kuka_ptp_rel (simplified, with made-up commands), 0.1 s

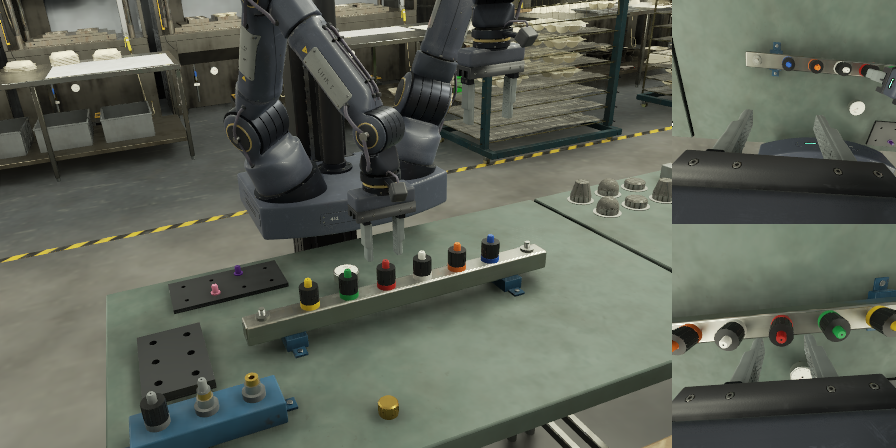R joints -31 40 -12 108 -17 41 35, 420 -70 960, 1 0 -100, 0 -100 0, 46. L joints -15 8 6 102 -20 78 27, 381 167 1167, 0 0 -100, 0 -100 0, 72. Torso joints 585. Base. Camera 1267 -440 1437, -86 29 -41, 34 94 -7

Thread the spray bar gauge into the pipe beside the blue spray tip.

R: PTP_REL {A1 0.88, A2 -3.34, A3 -0.70, A4 1.90, A5 -0.35, A6 0.85, A7 -1.04}
L: PTP_REL {A1 -1.86, A2 1.44, A3 1.09, A4 1.63, A5 -0.09, A6 -1.97, A7 3.80}
